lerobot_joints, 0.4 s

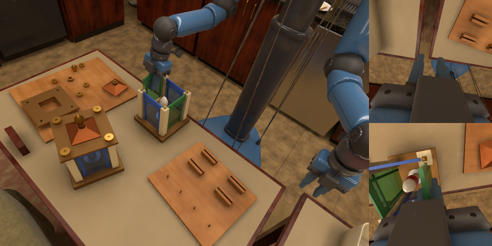R joints 3 2 94 0 -85 -3, 498 -238 160, 21 0 -98, -1 -100 0, 7. L joints 21 16 88 0 -104 -21, 502 379 220, 0 0 -100, 1 -100 0, 28. Torso joints 836. Base. Camera 973 228 765, -54 -33 -77, -65 75 13
{"right_j1.pos": 3.3, "right_j2.pos": 2.5, "right_j3.pos": 94.0, "right_j4.pos": 0.5, "right_j5.pos": -84.5, "right_j6.pos": -2.5, "right_grip.pos": 8, "left_j1.pos": 21.2, "left_j2.pos": 15.9, "left_j3.pos": 88.3, "left_j4.pos": 0.1, "left_j5.pos": -104.1, "left_j6.pos": -20.7, "left_grip.pos": 30, "t1.pos": 835.9, "forward.pos": 0.0, "left.pos": 0.0, "turn_left.pos": 0.0}

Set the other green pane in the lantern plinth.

{"right_j1.pos": 3.3, "right_j2.pos": 2.8, "right_j3.pos": 85.3, "right_j4.pos": 0.5, "right_j5.pos": -76.0, "right_j6.pos": -2.6, "right_grip.pos": 0, "left_j1.pos": 21.2, "left_j2.pos": 15.9, "left_j3.pos": 88.3, "left_j4.pos": 0.1, "left_j5.pos": -104.1, "left_j6.pos": -20.7, "left_grip.pos": 30, "t1.pos": 835.9, "forward.pos": 0.1, "left.pos": 0.0, "turn_left.pos": 0.0}
